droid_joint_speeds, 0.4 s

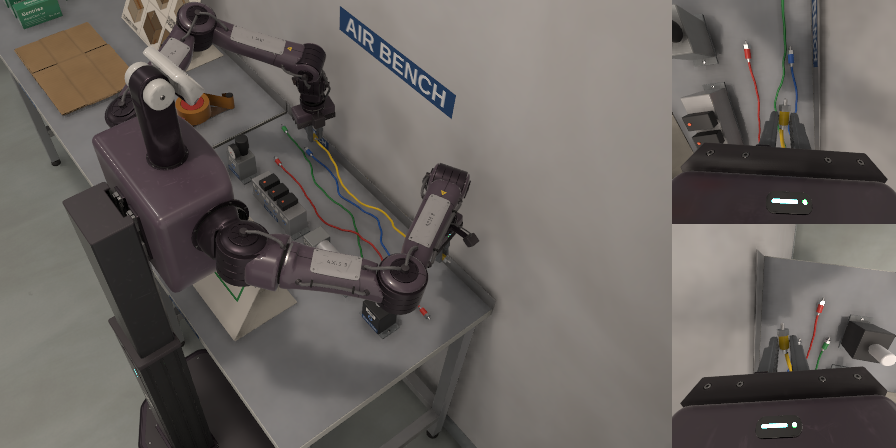R joints 82 50 -84 83 -84 -11 19, 564 -305 166, 13 -3 -99, -97 -21 -12, 16. L joints 104 34 -117 86 -72 8 39, 558 216 168, 7 6 -100, 98 -21 5, 16. Torso joints 830. Base. Camera -245 -933 1513, 38 50 -78, 80 -60 1

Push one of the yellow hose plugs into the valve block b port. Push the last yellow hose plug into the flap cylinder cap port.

[0.41, 0.49, -0.56, 0.99, 0.17, 0.45, -0.30, 1.00, 0.18, 0.72, -0.07, 0.94, 0.03, -0.02, -0.63, 1.00, 0.007, 0.000, 0.000, 0.000]
